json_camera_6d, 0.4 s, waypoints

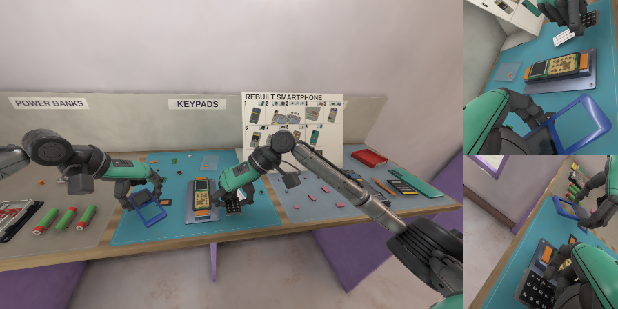R 2 141 464, -7 82 56, -99 3 -16, 22, tips 17 21 106, 17 73 107, 6 44 63, -10 41 57, -21 41 52. L -230 118 443, -5 83 55, -71 36 -61, 47, tips 15 -15 124, 23 -76 126, 7 -76 126, -10 -43 56, -22 -42 51. Base. Camera 414, 6 -83 -55
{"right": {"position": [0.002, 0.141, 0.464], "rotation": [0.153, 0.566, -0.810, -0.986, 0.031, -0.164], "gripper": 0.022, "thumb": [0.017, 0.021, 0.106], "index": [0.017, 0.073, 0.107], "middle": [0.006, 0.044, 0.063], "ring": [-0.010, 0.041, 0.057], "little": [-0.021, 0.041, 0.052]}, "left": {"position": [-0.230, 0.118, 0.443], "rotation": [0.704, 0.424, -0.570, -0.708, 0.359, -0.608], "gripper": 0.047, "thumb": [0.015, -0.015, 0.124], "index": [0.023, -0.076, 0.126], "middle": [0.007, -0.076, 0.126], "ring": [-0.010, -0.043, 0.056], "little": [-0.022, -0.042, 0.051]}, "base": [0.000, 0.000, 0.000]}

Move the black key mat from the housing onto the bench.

{"right": {"position": [0.021, 0.181, 0.482], "rotation": [0.155, 0.560, -0.814, -0.986, 0.035, -0.164], "gripper": 0.008, "thumb": [0.017, 0.026, 0.105], "index": [0.018, 0.069, 0.106], "middle": [0.006, 0.045, 0.063], "ring": [-0.010, 0.042, 0.056], "little": [-0.022, 0.042, 0.051]}, "left": {"position": [-0.230, 0.118, 0.443], "rotation": [0.704, 0.424, -0.570, -0.708, 0.359, -0.608], "gripper": 0.031, "thumb": [0.016, -0.035, 0.121], "index": [0.022, -0.067, 0.124], "middle": [0.007, -0.067, 0.124], "ring": [-0.010, -0.043, 0.056], "little": [-0.022, -0.042, 0.051]}, "base": [0.000, 0.000, 0.000]}
